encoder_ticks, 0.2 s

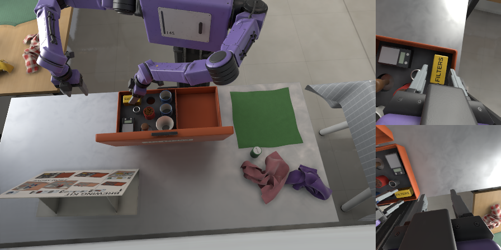R joints 138 90 45 118 -52 -113 51, 410 -402 212, 0 0 -100, 26 -97 0, 59. L joints 99 -10 62 100 -101 -43 60, 321 -218 87, 14 -48 -87, -97 -24 -2, 53. Torso joints 838. Base. Camera 858 156 1111, -39 -8 -92, -19 98 -1
3616,3066,2560,3393,1461,768,2623,59,3176,1929,2758,3185,902,1555,2731,53,838,0,0,2048

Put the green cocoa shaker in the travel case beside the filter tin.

3616,3066,2560,3394,1462,767,2624,59,3232,2001,2778,3264,971,1535,2702,53,838,0,0,2048
